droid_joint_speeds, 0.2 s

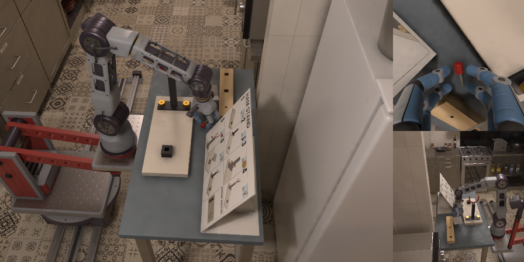R joints 10 1 113 8 63 -157, 731 -44 26, 8 11 -99, -80 60 1, 27, tips 18 -21 147, 18 22 146, -18 22 146, -18 -21 146. Torso joints 138. Base. Camera 784 -1029 1121, -6 64 -76, 100 7 -2

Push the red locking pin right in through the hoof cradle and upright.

[-0.01, 0.03, 0.05, 0.01, -0.08, 0.00, 0.79, 0.000, 0.000, 0.000, 0.000, 0.000, 0.000, 0.000, 0.000, 0.000, 0.000, 0.000, 0.000, 0.000, 0.000, 0.000, 0.00]
